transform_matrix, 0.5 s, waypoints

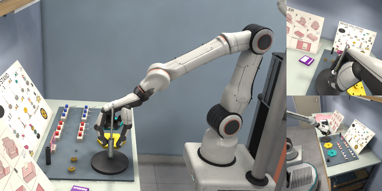R 528 141 107, 8 31 -95, 98 -22 1, 30, tips 22 41 177, 34 92 178, 9 92 177, -14 57 94, -31 56 84. Base. Camera 543 1111 721, -11 -91 -40, -99 8 9
matrix: 0.205 0.975 0.082 0.528 0.924 -0.220 0.312 0.141 0.323 0.012 -0.946 0.107; gripper: 0.030; thumb: 0.022 0.041 0.177; index: 0.034 0.092 0.178; middle: 0.009 0.092 0.177; ring: -0.014 0.057 0.094; little: -0.031 0.056 0.084
base: 0.000 0.000 0.000

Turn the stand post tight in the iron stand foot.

matrix: -0.358 0.927 -0.109 0.531 0.873 0.374 0.313 0.140 0.331 0.017 -0.943 0.108; index: 0.034 0.091 0.178; little: -0.030 0.056 0.084
